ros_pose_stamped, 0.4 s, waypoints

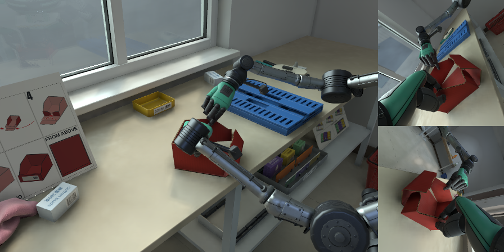R 656 -71 881, 44 19 -88, -10 98 17, 0, tips 15 39 124, 17 50 125, 6 45 63, -10 42 56, -22 42 51. L 636 92 882, 27 -27 -92, -4 96 -29, 0, tips 15 -42 123, 17 -53 123, 7 -45 63, -10 -43 56, -22 -41 51. Base. Camera 385 792 1410, 32 -80 -51, -93 -37 0
right_pose: {position: {x: 0.6561, y: -0.0711, z: 0.8811}, orientation: {x: -0.029, y: 0.968, z: 0.093, w: 0.231}}
right_gripper: {position: 0.0000}
right_thumb: {thumb_x: 0.0147, thumb_y: 0.0391, thumb_z: 0.1240}
right_index: {index_x: 0.0171, index_y: 0.0499, index_z: 0.1252}
right_middle: {middle_x: 0.0063, middle_y: 0.0447, middle_z: 0.0630}
right_ring: {ring_x: -0.0100, ring_y: 0.0424, ring_z: 0.0559}
right_little: {little_x: -0.0218, little_y: 0.0418, little_z: 0.0510}
left_pose: {position: {x: 0.6363, y: 0.0921, z: 0.8822}, orientation: {x: -0.039, y: 0.980, z: -0.144, w: 0.130}}
left_gripper: {position: 0.0000}
left_thumb: {thumb_x: 0.0153, thumb_y: -0.0416, thumb_z: 0.1226}
left_index: {index_x: 0.0168, index_y: -0.0531, index_z: 0.1232}
left_middle: {middle_x: 0.0068, middle_y: -0.0447, middle_z: 0.0625}
left_ring: {ring_x: -0.0102, ring_y: -0.0426, ring_z: 0.0562}
left_little: {little_x: -0.0221, little_y: -0.0414, little_z: 0.0508}
base: {forward: 0.0000, left: 0.0000, turn_left: 0.000}

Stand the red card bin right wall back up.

right_pose: {position: {x: 0.6450, y: -0.0554, z: 0.8798}, orientation: {x: 0.094, y: 0.964, z: 0.063, w: 0.240}}
right_thumb: {thumb_x: 0.0217, thumb_y: 0.0742, thumb_z: 0.1049}
right_index: {index_x: 0.0238, index_y: 0.0163, index_z: 0.1053}
right_middle: {middle_x: 0.0063, middle_y: 0.0448, middle_z: 0.0629}
right_ring: {ring_x: -0.0106, ring_y: 0.0420, ring_z: 0.0564}
right_little: {little_x: -0.0214, little_y: 0.0415, little_z: 0.0513}
left_pose: {position: {x: 0.6376, y: 0.0904, z: 0.8822}, orientation: {x: -0.029, y: 0.981, z: -0.145, w: 0.128}}
left_thumb: {thumb_x: 0.0196, thumb_y: -0.0642, thumb_z: 0.1123}
left_index: {index_x: 0.0236, index_y: -0.0230, index_z: 0.1034}
left_middle: {middle_x: 0.0067, middle_y: -0.0446, middle_z: 0.0631}
left_ring: {ring_x: -0.0103, ring_y: -0.0428, ring_z: 0.0561}
left_little: {little_x: -0.0218, little_y: -0.0414, little_z: 0.0507}
